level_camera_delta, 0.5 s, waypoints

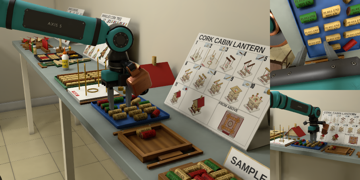R -50 375 991, 1 100 0, 89 0 46, 50. Camera 431, 0 31 95, 100 0 0

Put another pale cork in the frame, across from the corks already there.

R499525502501500500500
